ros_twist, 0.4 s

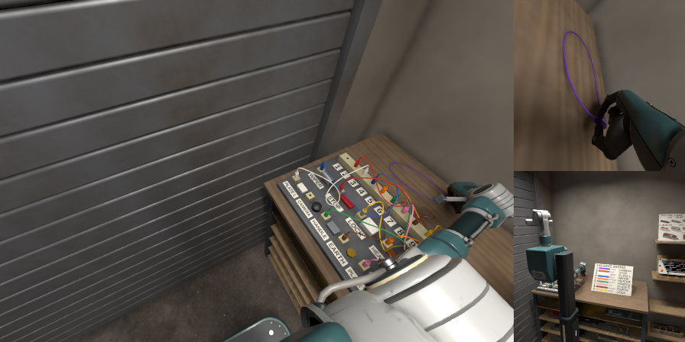R 170 -802 877, -21 -28 -94, 77 -64 2, 1, tips 16 35 106, 21 57 108, 7 46 62, -10 42 56, -22 42 50. Base. Head -25 52. Camera 119 -38 1542, 56 -26 -79, -42 -91 0

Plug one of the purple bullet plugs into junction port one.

twist: {linear: {x: -0.053, y: 0.071, z: 0.003}, angular: {x: -0.01, y: 0.01, z: 0.75}}
gripper: {position: 0.000}
thumb: {thumb_x: 0.002, thumb_y: 0.018, thumb_z: -0.014}
index: {index_x: 0.003, index_y: -0.015, index_z: -0.012}
middle: {middle_x: 0.000, middle_y: 0.000, middle_z: 0.000}
ring: {ring_x: 0.000, ring_y: 0.000, ring_z: 0.000}
little: {little_x: 0.000, little_y: 0.000, little_z: 0.000}
cmd_vel: {linear: {x: 0.000, y: 0.000}, angular: {z: 0.000}}
head: {pan: 0.00, tilt: 0.00}
